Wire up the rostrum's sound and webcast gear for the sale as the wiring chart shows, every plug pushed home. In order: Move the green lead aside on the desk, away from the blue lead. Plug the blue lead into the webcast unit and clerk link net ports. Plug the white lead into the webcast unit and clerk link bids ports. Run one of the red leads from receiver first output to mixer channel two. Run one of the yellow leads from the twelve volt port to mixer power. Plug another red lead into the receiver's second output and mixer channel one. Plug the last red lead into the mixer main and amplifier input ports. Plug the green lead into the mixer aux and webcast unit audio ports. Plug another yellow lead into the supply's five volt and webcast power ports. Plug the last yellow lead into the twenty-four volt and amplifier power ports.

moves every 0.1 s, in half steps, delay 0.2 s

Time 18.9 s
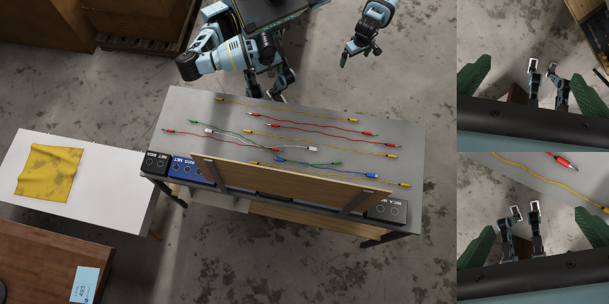C568 R503808454500600500409500458110e428766445 L601820477500600500410500457110e640777543

hold
R500496500e503508494 L500496500e500506498
R500484500e508520485 L500484500e503512494
R500470500498500500500e513518482 L500468500498500500500e501508492
R500456500e517508484 L500456500e500498490
R500446502e518498489 L500446500e496488489
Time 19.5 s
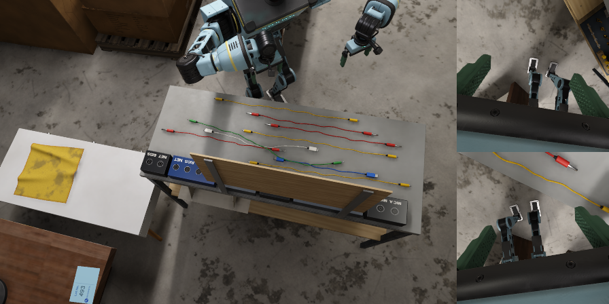C568 R503805454500600500409500458110e428768444 L601817477500600500410500457110e641778542

R500448500500500500500e515490492 L500446500e495484491
R500452500e513482496 L502450500e495478493
R500454500e508476499 L500454500498500498500e494472497
R500454502498500500500e508474501 L500454500e494470499
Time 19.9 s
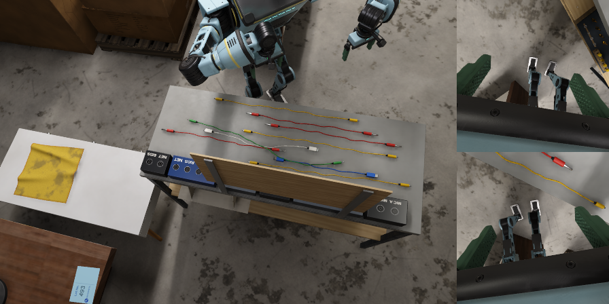C568 R503794454501600499409500458110e432768441 L601806477500600499410500457110e640776540

R500460500e506476503 L500460500e494472501
R500458500e505474505 L500458500e492470501
R500454500e505470507 L500454500e490468500
R500458500e507474507 L500458500e490470500
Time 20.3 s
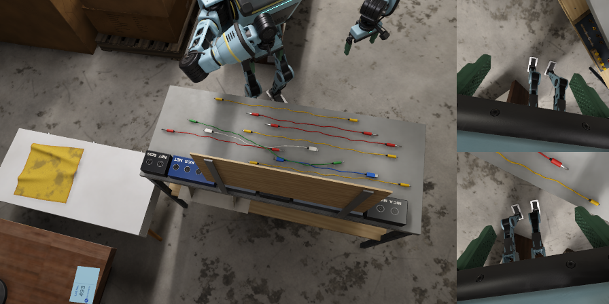C568 R503785454501600498409500458110e434763442 L601796477501600498410500457110e639770540

R500466500e505480509 L500466500e490476502
R500472500502500500500e500478512 L500474500e487480504
R502480498e496474516 L500482498502500500500e485486504
R503498496502500500500 L502500498e490506498
